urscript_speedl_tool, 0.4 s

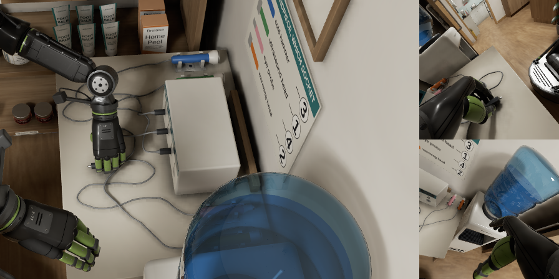R -142 932 358, 0 100 0, 100 0 -8, 96, tips 15 -12 123, 21 106 124, 4 106 125, -13 107 122, -28 104 102. L -120 1287 712, -5 100 -3, -22 2 98, 8, tips 15 -38 123, 20 -63 126, 4 -60 125, -13 -57 122, -28 -58 109. Base. Camera 1309, 10 84 53, 99 -12 0

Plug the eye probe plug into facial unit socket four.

speedl(in_tool([0.000, -0.001, 0.000, 0.00, 0.00, 0.00]), a=5) # right
rq_move(0) # right
set_thumb([0.000, 0.000, 0.000]) # right
set_index([0.000, 0.000, 0.000]) # right
set_middle([0.000, 0.000, 0.000]) # right
set_ring([0.000, 0.000, 0.000]) # right
set_little([0.000, 0.000, 0.000]) # right
speedl(in_tool([-0.008, -0.016, -0.052, -0.04, 0.00, -1.14]), a=5) # left
rq_move(255) # left
set_thumb([0.000, 0.000, 0.000]) # left
set_index([0.000, 0.000, 0.000]) # left
set_middle([0.000, 0.000, 0.000]) # left
set_ring([0.000, 0.000, 0.000]) # left
set_little([0.000, 0.000, 0.000]) # left
set_base([0.000, 0.000, 0.000])
